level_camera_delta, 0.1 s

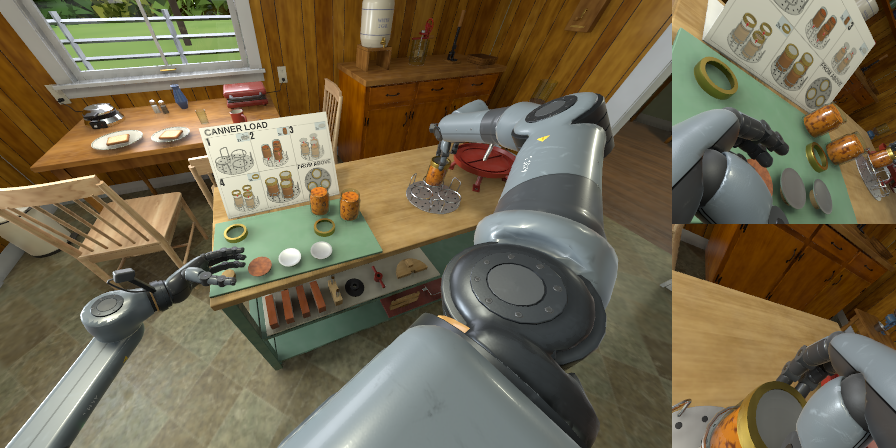R 392 439 749, 1 100 -1, 30 1 95, 64, tips 16 6 124, 27 86 124, 6 87 124, -14 42 56. L -244 459 299, 98 11 15, 18 -32 -93, 88, tips 17 5 123, 28 -99 124, 6 -100 125, -17 -99 121. Base. Head -37 46. Camera 564, 0 72 69, 100 0 0

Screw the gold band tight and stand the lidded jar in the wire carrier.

R499509499500500500485t503534495i500482498m499484497r500500500 L500500499500500500499t500500500i500500500m500500500r500501500 B500500500
